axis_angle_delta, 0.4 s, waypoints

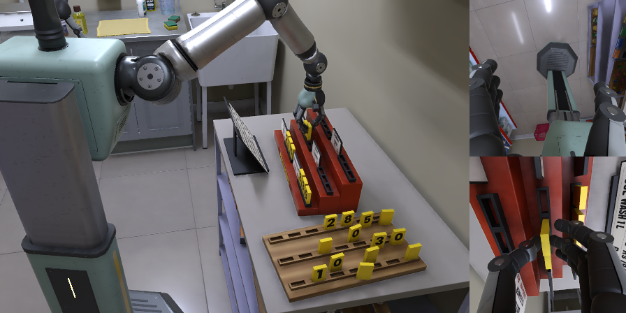R 425 -664 143, 0 -1 -100, -17 99 -1, 6, tips 0 -15 145, 23 18 147, 0 9 147, -23 18 147. L 381 150 433, 0 0 -100, 0 -100 0, 126, tips 0 76 145, 23 -74 147, 0 -74 147, -23 -74 147. Base. Camera -849 -524 890, 82 8 -57, 9 -100 0

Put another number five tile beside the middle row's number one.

right position: 0.1 0.0 -0.8; rotation: 0.18 -0.89 0.43 0.1; gripper: 0.0; thumb: 0.0 0.5 -0.2; index: 0.0 0.1 0.0; middle: 0.0 -0.8 -0.4; ring: 0.0 0.1 0.0
left position: 0.0 0.0 0.0; rotation: -0.79 -0.61 0.07 0.1
